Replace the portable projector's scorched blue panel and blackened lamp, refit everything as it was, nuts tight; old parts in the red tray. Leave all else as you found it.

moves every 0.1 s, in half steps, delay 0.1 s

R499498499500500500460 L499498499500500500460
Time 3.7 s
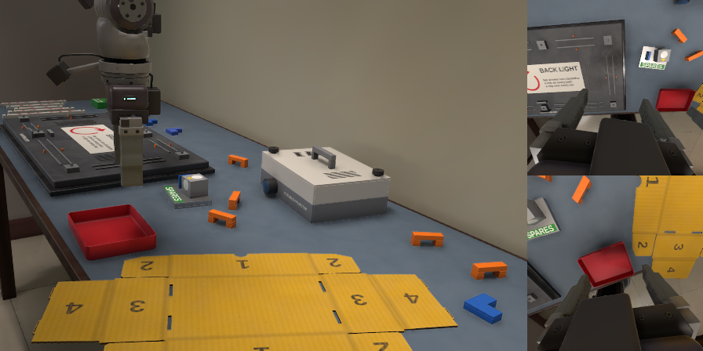C518 R454562435500600500534500406094e444435429 L440538510500600500534500406094e407420500

R504486501500512500460 L500488494500516500460
R513466507500530500460 L503474489500540500460
R523456511500552500479 L504470484500564500472
R533454518500570500500 L507476481500580500500
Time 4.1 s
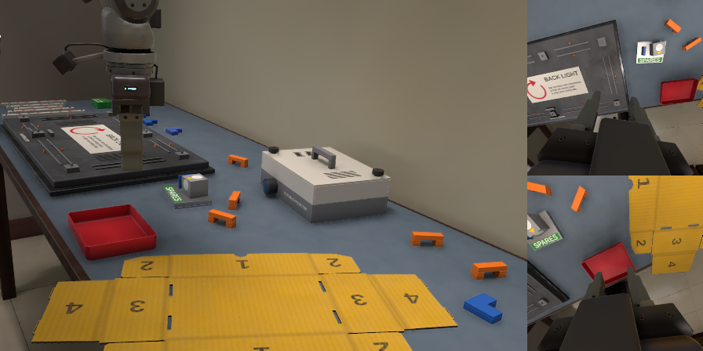C518 R456557436499600500518500402033e443432428 L440535508500600500514500401037e406418499

R539458520500580500500 L507484481500584500500
R541460520500586500500 L508488480500588500500
R540464519500584500500 L507490479500588500500
R537464519500584500500 L507490479500588500500
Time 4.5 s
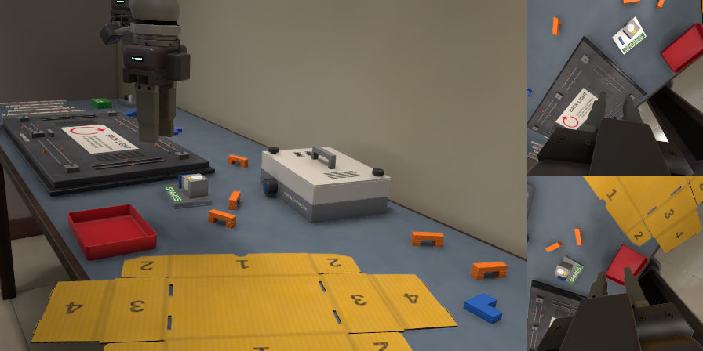C518 R464548440499600500459499409033e441427426 L442532504499600500451500413033e404416496

R537466519500586500500 L508490480500588500500
R539468520500584500500 L508492480499588499500
R541470520500584500500 L507496479499588499500
R540470519500584500500 L507496479500588500500
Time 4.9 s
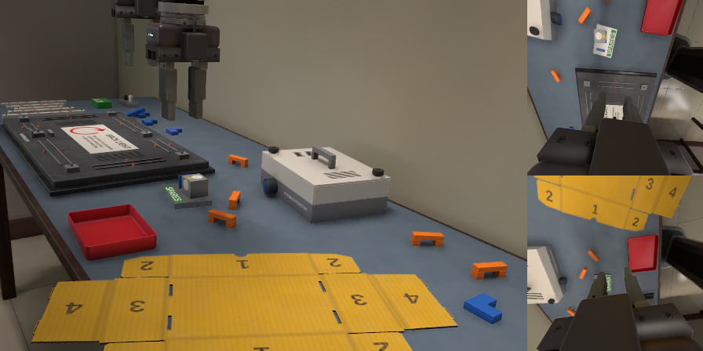C518 R473541444499600500412499452033e441425425 L444530500500600500408500462033e404416494

R539472520500586497500 L507496479500588500500
R539474520500584497500 L507498479500588500500
R539476520500584500500 L507500479500588500500
R540478519500586500500 L508500480500588500500
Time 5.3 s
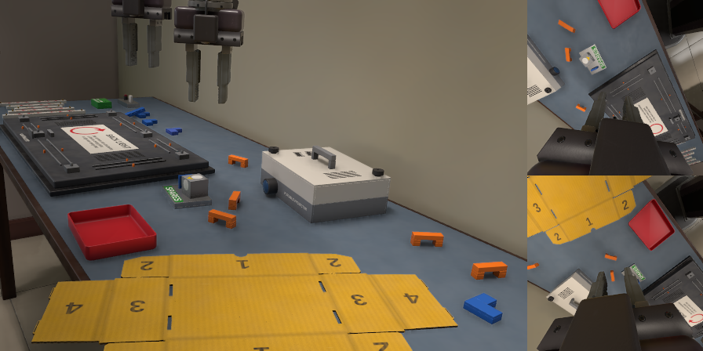C518 R482535449500600500401500514033e442425426 L446530495499600500404499528033e405416492

R537486519500578500500 L508502480499586499500
R531498516500568500500 L505504480499586499500
R520504511501548499500 L504510482500582500500
R507502504 L505518483500574500500
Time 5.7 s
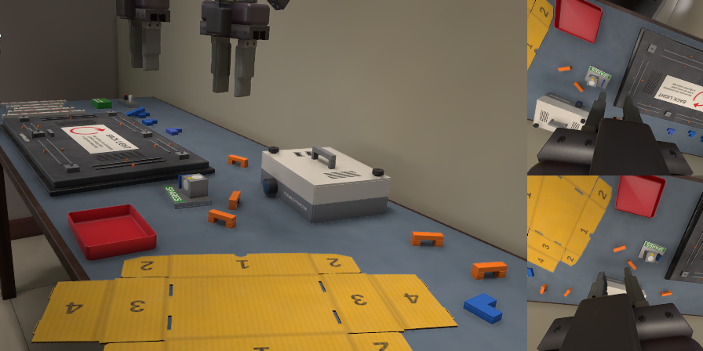C518 R490533453499600500423499564033e446428427 L448531491500600500441500581033e406417490

R500498500500504497500 L504516487499550499500
L500506494499520499500
hold
L499500501500500500500
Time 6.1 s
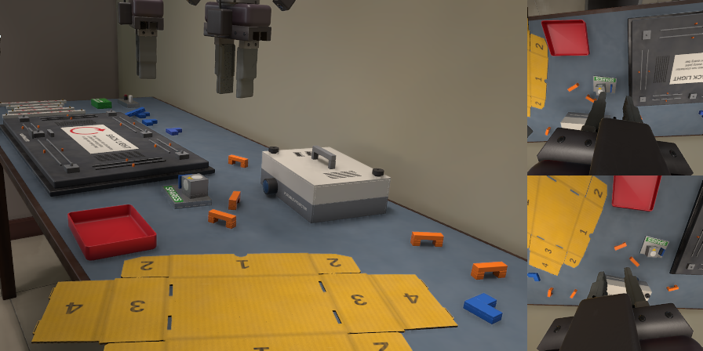C518 R491534453500600500427500568033e446429428 L449534489500600500468500595033e409419488

hold
L499498499
hold
hold
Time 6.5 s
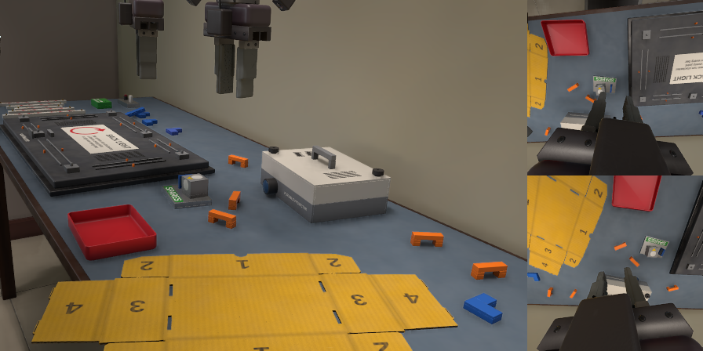C518 R491534453500600500427500568033e446429428 L449534489499600500468500595033e409419489

R496498499 L496496499
hold
hold
L499498499
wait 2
B505498502
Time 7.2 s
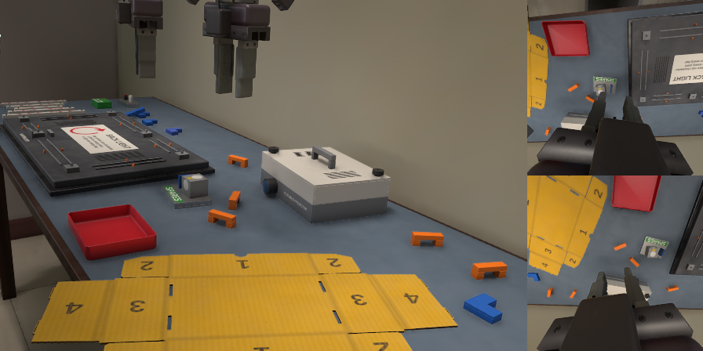C518 R491534453500600500426500568033e446429428 L449534489499600500468500595033e409419488

B515495505
B527491510
B538488513
B547485517
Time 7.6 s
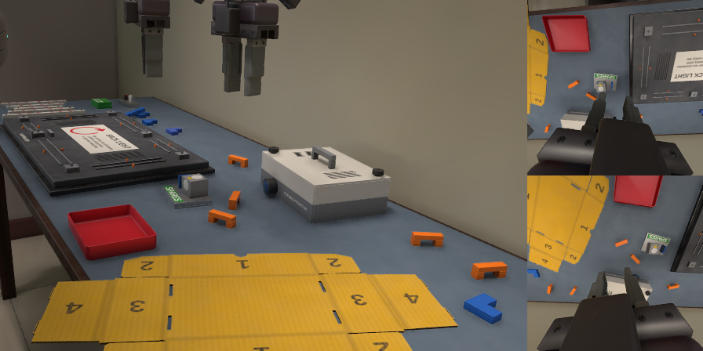C518 R496533455501600500425501567033e452429429 L453533490500600500466500594033e414419489

B554483519
B559482521
B561481521
B560481521
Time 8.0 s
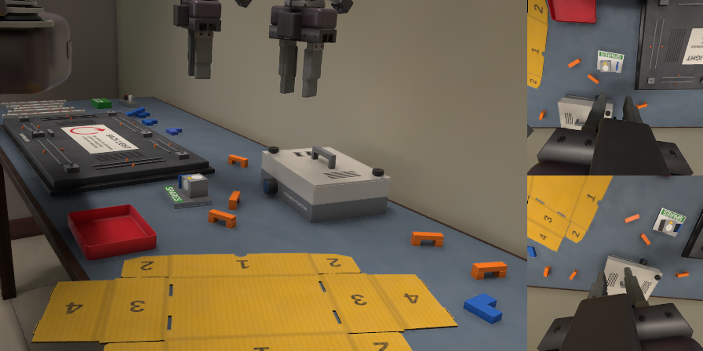C518 R519534463500600500422500562033e477429435 L475533496500600500461500592033e435419493

R496496499 B559482521
B553484519
B546485517
B537488513
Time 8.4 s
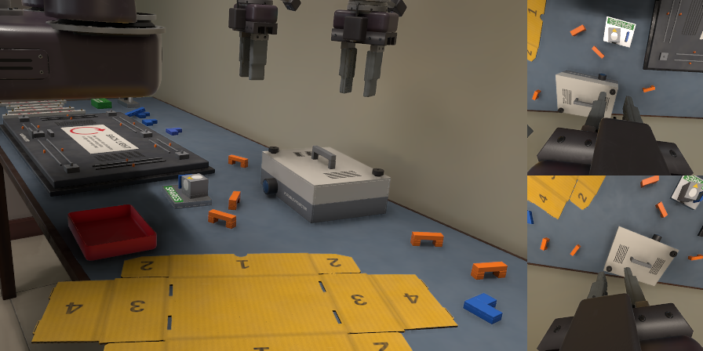C518 R545534474500600500418500557033e503428443 L498534505499600500455500589033e458419499

B527491510
B516495506
hold
hold
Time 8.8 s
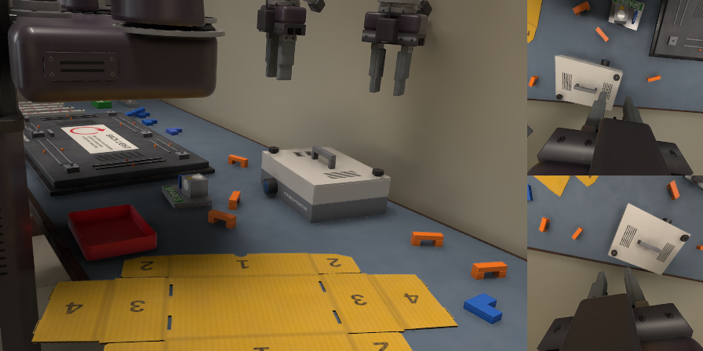C518 R557534480500600500416500555033e516428448 L509534509499600500452500588033e469419502

hold
hold
hold
hold
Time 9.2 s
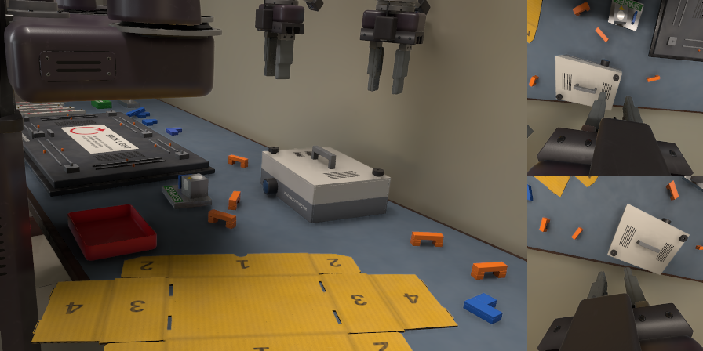C518 R556533480500600500416500555033e516428448 L508533509500600500452500588033e469419502

hold
hold
hold
hold
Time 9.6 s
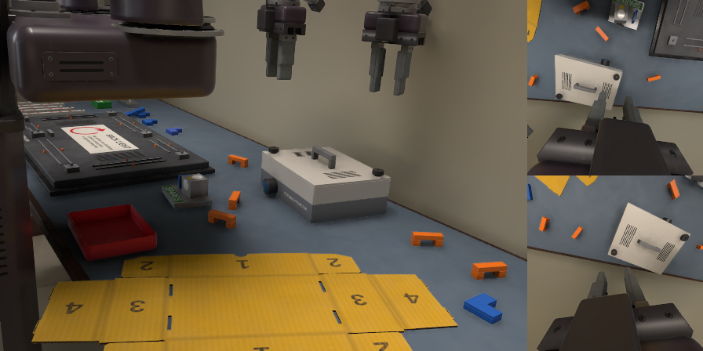C518 R556534480500600500416500555033e516428448 L509533509500600500452500588033e469419502

R500502500 L500502500
R499510499e501512501 L499510499e501512501
R499522499e500526500 L499522499e500526500
R499534499e500538500 L497534500e500538500
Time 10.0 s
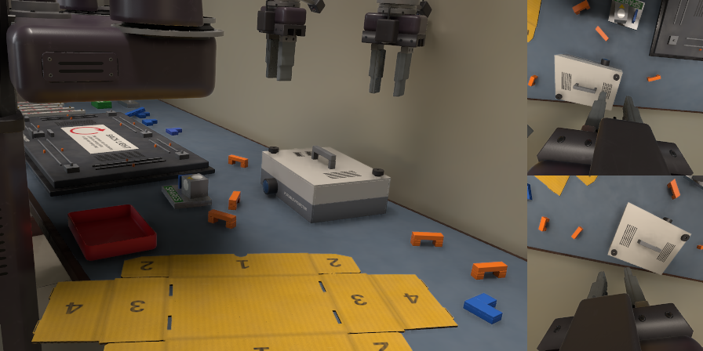C518 R556535480500600500416500555033e516429448 L509535509500600500452500588033e470420502

R497546500e503546503 L497546500e504546501
R497550500e503548503 L499550499e507548501
R499546499e501546501 L499546499e504546501
R499540499e500544500 L499542499e500544500
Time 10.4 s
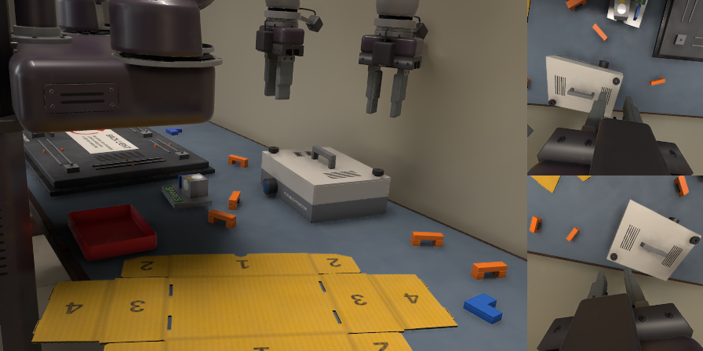C518 R556545480500600500416500555033e517439449 L509544509499600500452500588033e470429502

R499538499e500544500 L499540499e500544500
R499542499e501544501 L499542499e501544501
R499540499e501542501 L500538500e500542500
R499538501e500542500 L500538500e500540500
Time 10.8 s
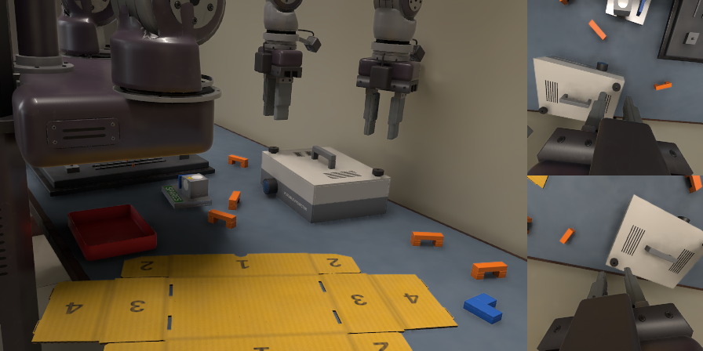C518 R556554480500600500416500555033e517448449 L509554509500600500452500588033e471439502

R497538500e500544500 L497540500e500542500
R499536499e500540500 L497538500e497540500
R499526499e497534497 L499526499e493534499
R499514499e497522497 L499514499e494520500
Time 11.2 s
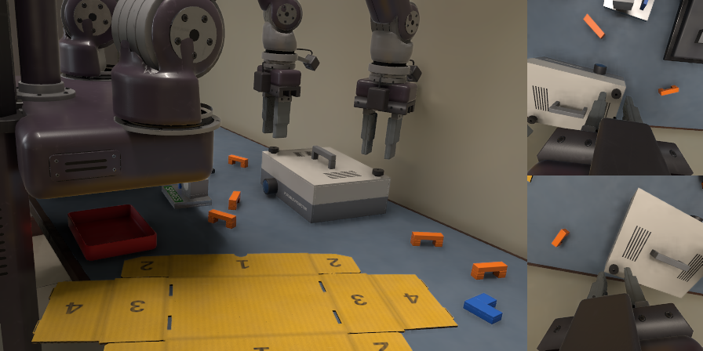C518 R556563480500600500416500555033e517457449 L509563509500600500452500588033e470448502

hold
hold
hold
hold
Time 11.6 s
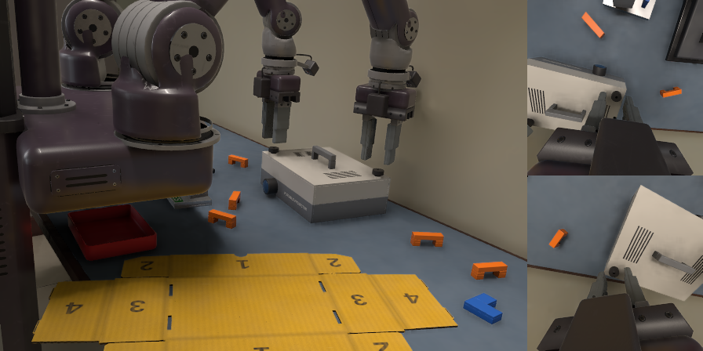C518 R556565480500600500416500555033e516460448 L509565509500600500452500588033e469450502

R499500499500498500500 L499500499500498500500
R500500500500488500500 L499498501500486500500
R503498500500476500500 L499498504500474500500
R504498501500470500500 L499500504500470500500
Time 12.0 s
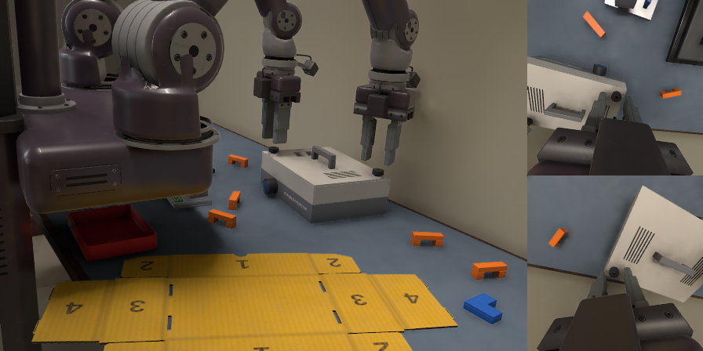C518 R556565480500600500414500551033e516460448 L509565509500600499448500586033e469450502

R503500500500470500500 L499500504500472500500
R500506500500482500500 L499506501500482500500
R500512500 L499512499
R500518500 L499518499
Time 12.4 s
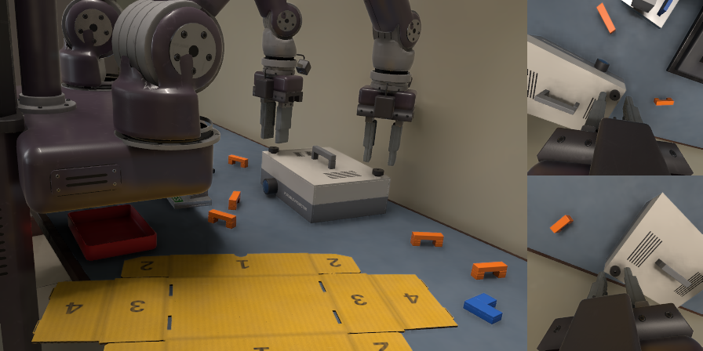C518 R557566481500600500406500534033e517461448 L509566510500600499433500574033e470451503

R499524499 L500522500
R499522499 L499522501
R499516499 L497518500
R497510500 L499508499
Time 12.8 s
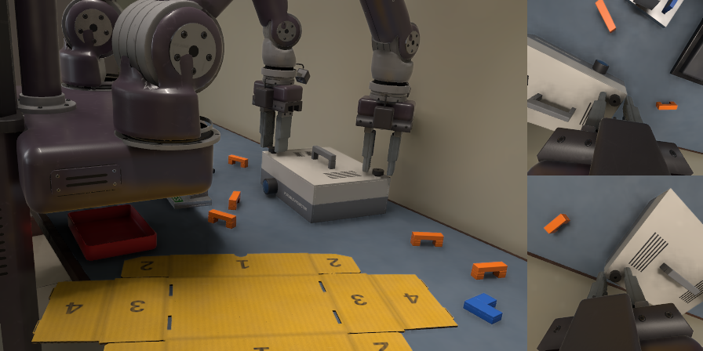C518 R557570481500600500406500534033e519464450 L509570510499600499433500574033e473453503

hold
R499498499
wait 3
L500500500
hold
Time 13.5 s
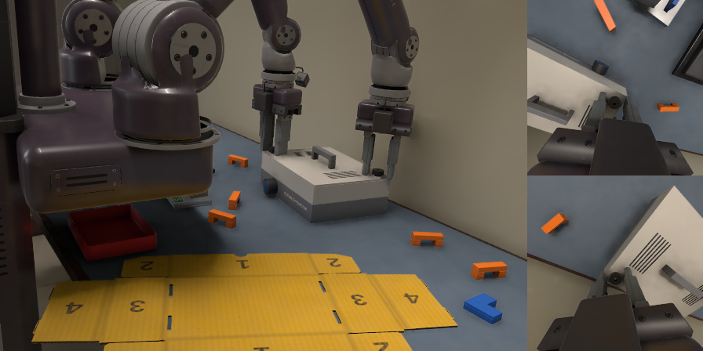C518 R557572481500600500406500534033e519464450 L509572510500600499433500574033e474454503

hold
hold
R497498500500500500467 L499498501500500500467
hold
L499500499
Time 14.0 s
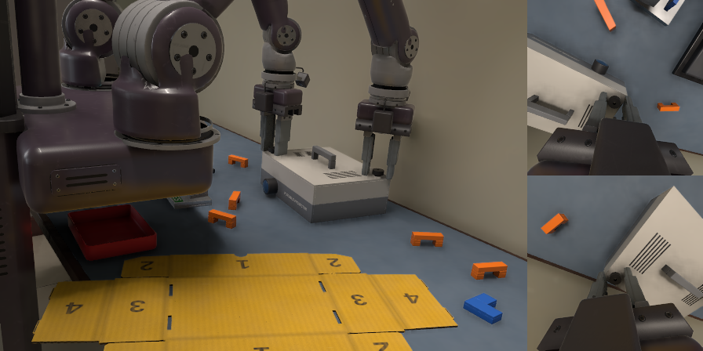C518 R557572481500600500406500534021e519464450 L509572511500600499433500574019e474454504

hold
R499500499500474500500 L499500499500476500500
R499500499500430500500 L499500499501432501500
R499498499500400500500 L499500499501400501500
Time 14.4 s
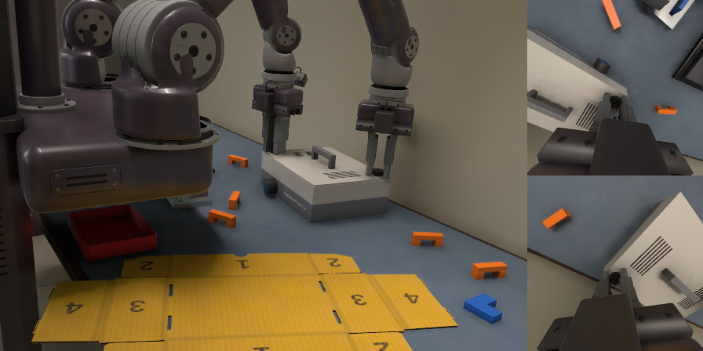C518 R557572481500600500402500519020e519464450 L509572511500600499423500564019e474454504

R500498500500392500500 L499500499501390501500
R499498499500390500500 L499500499501390501500
R499498499500390500500 L499500499501390501500
R499498499500392500500 L499500499501390501500
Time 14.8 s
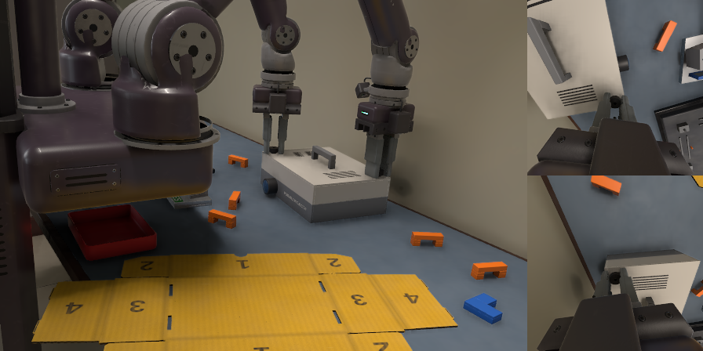C518 R557572481500600500419500442020e519464450 L509572511500600499401500488019e473454504

R499498499500392500500 L499500499500390503500
R499498499500390500500 L500500497500390503500
R499498499500390500500 L501500499500390503500
R499498499500392500500 L501500499499390501500
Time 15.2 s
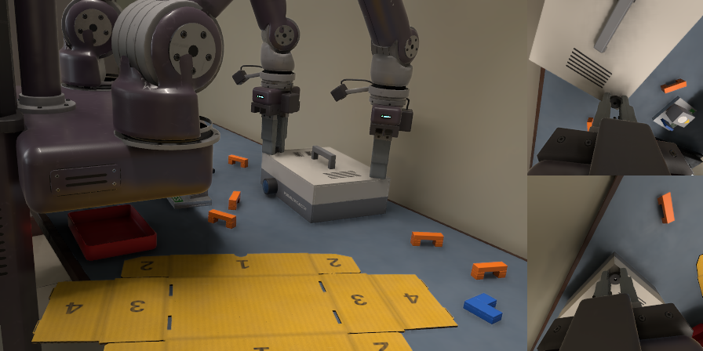C518 R557572481500600499488499401020e519465450 L509572511500600500442500419019e473454503

R499500499500390500500 L501500499499390501500
R499500499500390500500 L501500499499390501500
R499498499500392500500 L503500500500390500500
R499500499500392500500 L501500501500390500500
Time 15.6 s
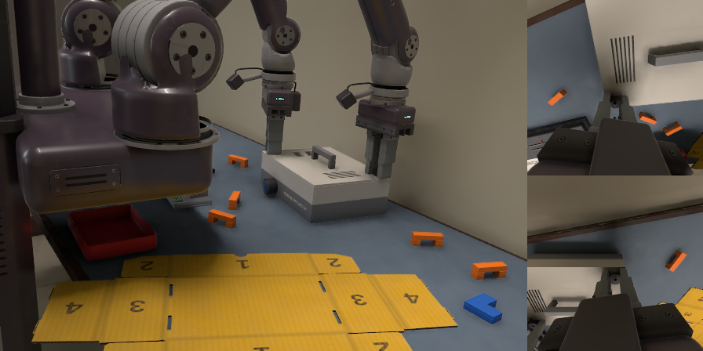C518 R557572481500600499565500424020e519465450 L509572510499600500521500402019e474454503

R499500499500390500500 L501500501500390500500
R499500499500390500500 L501500501500388500500
R499500499500390500500 L501500501500388500500
R499500499500390500500 L500500503500390500500
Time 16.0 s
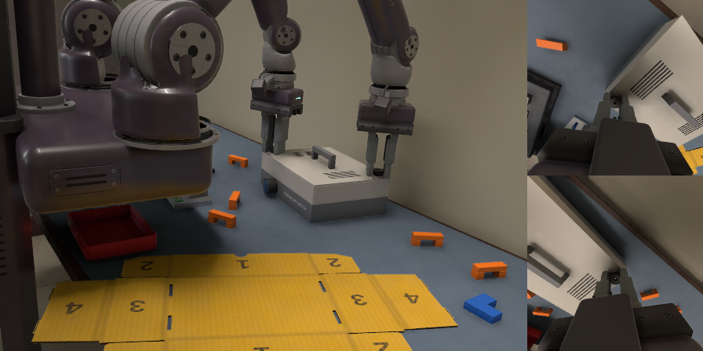C518 R557572481500600499600500496020e519465450 L509572510499600500587501450019e474454503

R499500499500390500500 L500500503500390500500
R499500499500392500500 L500500503500390500500
R499500499500390500500 L500500503500390500500
R499500499500390500500 L500500503501388501500
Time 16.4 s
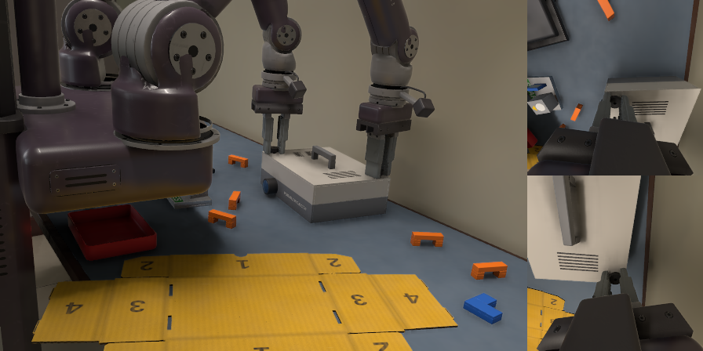C518 R557572481500600500570500571020e519465450 L509572510500600499595501530019e474454503

R499500499500390500500 L499500501501388501500
R499500499500390500500 L497500503501390501500
R499500499500392500500 L497500503501392501500
R499500499500416500500 L497500503500414503500
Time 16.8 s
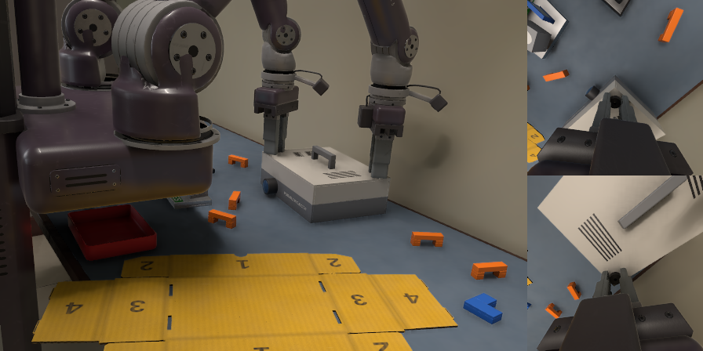C518 R557572481500600500495500600020e519465450 L509571510500600500542500591019e473454503

R499500499500458500500 L497500500500458503500
hold
hold
R500500500500502500512 L497500500500500500513
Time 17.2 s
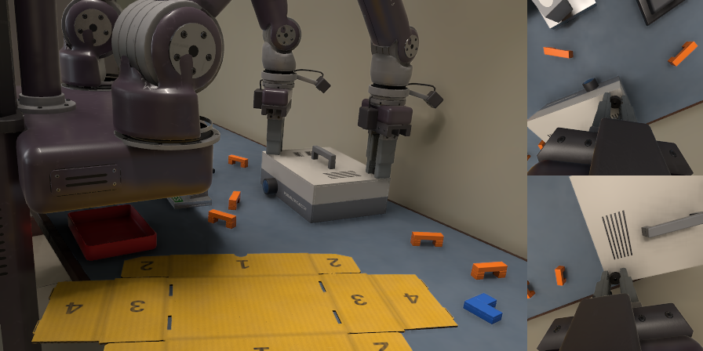C518 R557572481500600500466500594020e519465450 L509571510500600500515500599019e473454503

hold
hold
hold
hold
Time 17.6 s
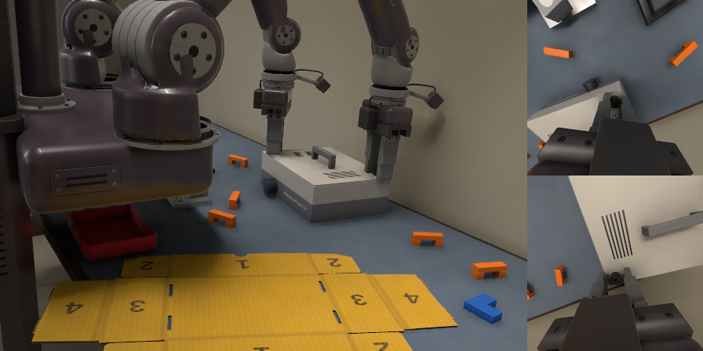C518 R557572481500600500467500594032e519465450 L509571510500600500515500599024e473454503

hold
R499498499500508500500 L500498500500508500500
R499498499500546500500 L500498500500546500500
R499498499500588500500 L497498500500588500500
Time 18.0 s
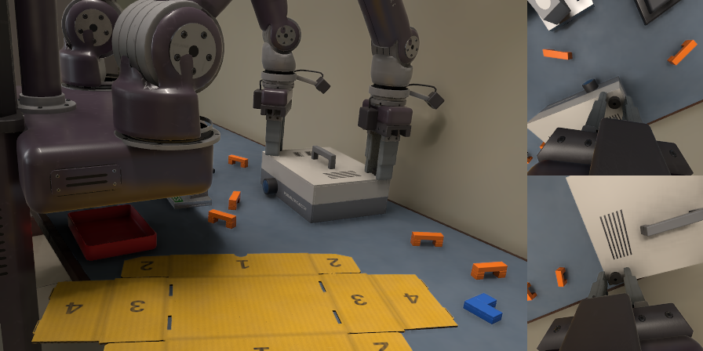C518 R557572481500600499474500596032e519465450 L509572511500600500522500598032e473454503

R497498500500606500500 L497498500500606500500
R497498500499610499500 L499498499500610500500
R499498499499612499500 L499498499500612500500
R500498500500612500500 L499498499500612500500
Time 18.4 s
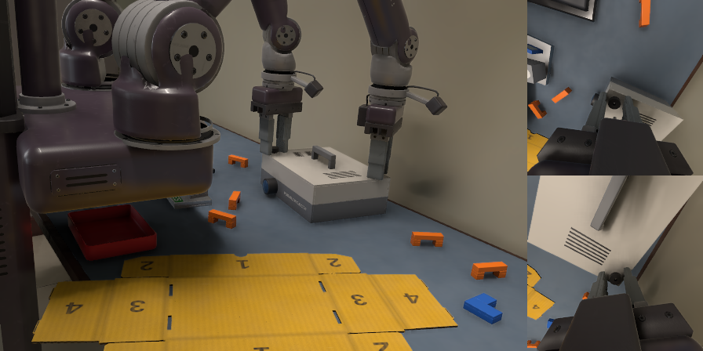C518 R557572481500600499550501586032e519465450 L509572511500600500585500553032e473454503

R500498500500610500500 L499500499500610500500
R499498499500610500500 L499500499500610500500
R499498499501610499500 L500498500500610500500
R499498499500610500500 L499498501500610500500
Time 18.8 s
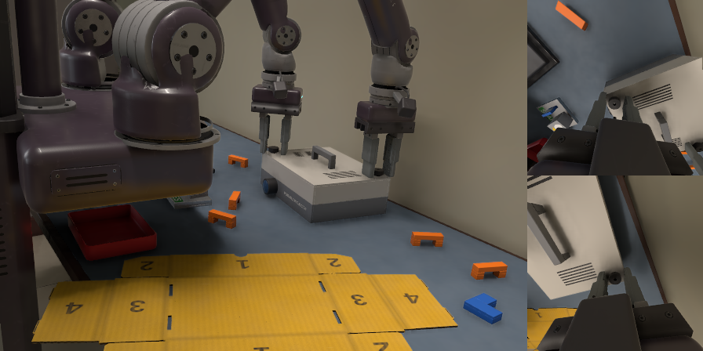C518 R557572481500600499598500520032e519465450 L509572510500600500596500472032e473455503

R497498500500610500500 L497498500500610500500
R497498500500610500500 L499498499500610500500
R499498499500610500500 L499498499500610500500
R499500499500612500500 L499500499500610500500
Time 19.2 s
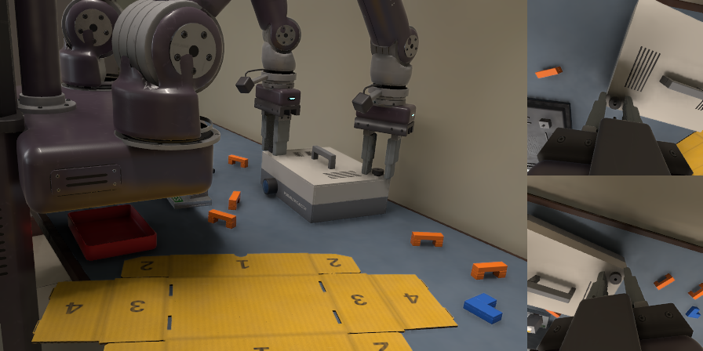C518 R557572481500600499581500441032e518465450 L509571511500600500544500410032e473454503

R499500499500612500500 L499500499500612500500
R499498499500612500500 L499498499500612500500
R499498499500610500500 L497498500500610500500
R497498500501608499500 L499498501500610500500
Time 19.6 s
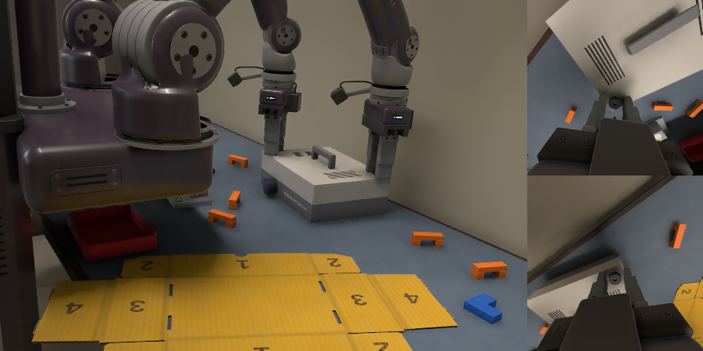C518 R557572480500600499509499400032e519465450 L509572510500600500462500407032e473455503

R497498500501610499500 L500498500500610500500
R500498500500610500500 L499498499500610500500
R500498500500610500500 L499498499500610500500
R499498499500612500500 L499498499500612500500
